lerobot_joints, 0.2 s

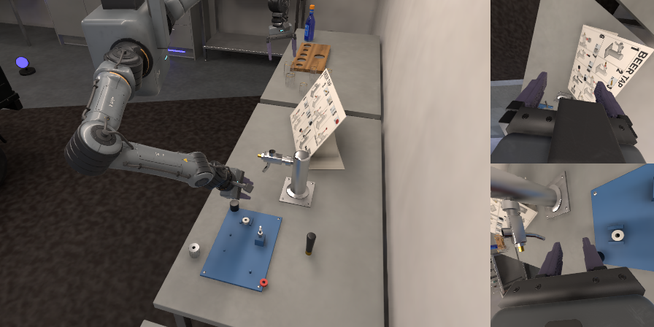R joints 75 89 -117 121 -14 -4 -53, 397 -324 112, 48 46 -75, -18 -79 -59, 40. L joints 116 45 -108 95 -80 18 -128, 544 264 352, 12 -11 -99, 99 4 11, 94. Torso joints 542. Base. Camera 415 -1165 942, -2 76 -64, 100 2 -1
{"right_j1.pos": 75.4, "right_j2.pos": 88.9, "right_j3.pos": -116.7, "right_j4.pos": 121.4, "right_j5.pos": -13.8, "right_j6.pos": -4.2, "right_j7.pos": -53.2, "right_grip.pos": 43, "left_j1.pos": 116.3, "left_j2.pos": 45.3, "left_j3.pos": -108.1, "left_j4.pos": 94.8, "left_j5.pos": -80.0, "left_j6.pos": 17.5, "left_j7.pos": -128.5, "left_grip.pos": 100, "t1.pos": 542.0, "forward.pos": 0.0, "left.pos": 0.0, "turn_left.pos": 0.0}

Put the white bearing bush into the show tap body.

{"right_j1.pos": 76.6, "right_j2.pos": 86.6, "right_j3.pos": -114.1, "right_j4.pos": 123.9, "right_j5.pos": -25.1, "right_j6.pos": -21.9, "right_j7.pos": -50.6, "right_grip.pos": 43, "left_j1.pos": 116.4, "left_j2.pos": 45.3, "left_j3.pos": -108.1, "left_j4.pos": 94.8, "left_j5.pos": -80.0, "left_j6.pos": 17.5, "left_j7.pos": -128.5, "left_grip.pos": 100, "t1.pos": 541.9, "forward.pos": -0.1, "left.pos": -0.2, "turn_left.pos": 0.0}
